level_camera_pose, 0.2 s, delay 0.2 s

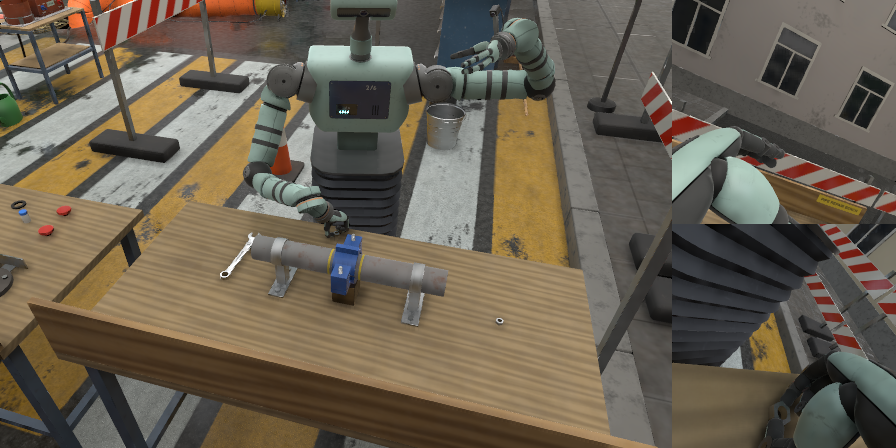R 6 961 1176, 0 100 1, 88 -1 47, 7, tips 15 25 91, 15 51 92, 5 37 62. L 295 410 1155, -96 28 -8, -5 10 99, 81, tips 13 10 103, 18 -89 104, 3 -89 105. Base. Camera 1760, 0 61 79, 100 0 0
R502740544500600501588499547007t500500500i500500500m500500500 L574602539404528492495510599081t500500500i500500500m500500500 B500500500

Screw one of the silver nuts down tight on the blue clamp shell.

R502740544500600501588499547004t500503498i501497498m500500497
